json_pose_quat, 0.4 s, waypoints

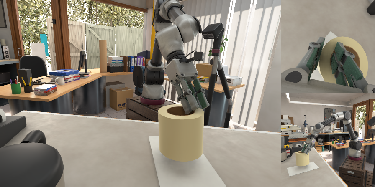R 643 498 1078, 14 64 -75, 98 -20 1, 27. Camera 1059 748 1229, -61 -74 -26, -78 63 4
{"arm": {"position": [0.643, 0.498, 1.078], "rotation": [0.220, -0.725, -0.592, -0.275], "gripper": 0.027}}

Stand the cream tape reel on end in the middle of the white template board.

{"arm": {"position": [0.633, 0.522, 1.069], "rotation": [0.218, -0.719, -0.596, -0.284], "gripper": 0.000}}
